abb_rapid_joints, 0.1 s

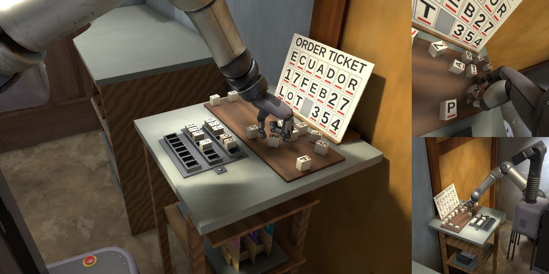R joints 122 15 23 95 79 46 -61, 573 -160 837, 0 0 -100, 79 -62 0, 22, tips 12 15 105, 13 63 105, 6 36 62, -8 34 55. Torso joints 730. Base. Camera 210 -701 1261, 28 78 -55, 93 -36 -2
MoveAbsJ [121.8,15.2,23.4,94.7,78.9,45.6,-61.4], vmax, fine, tool0;
g_MoveTo 22.0;
Set_thumb [12.1,15.2,104.5];
Set_index [12.8,63.1,105.5];
Set_middle [5.6,36.5,62.4];
Set_ring [-8.0,33.7,55.3];
Set_torso [729.9];
Set_base [0.0,0.0,0.0];

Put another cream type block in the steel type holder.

MoveAbsJ [121.4,15.1,23.2,94.7,78.3,45.3,-60.7], vmax, fine, tool0;
Set_thumb [11.7,14.9,104.5];
Set_middle [5.6,36.6,61.9];
Set_ring [-8.0,33.8,54.8];
Set_base [-0.1,0.1,0.0];
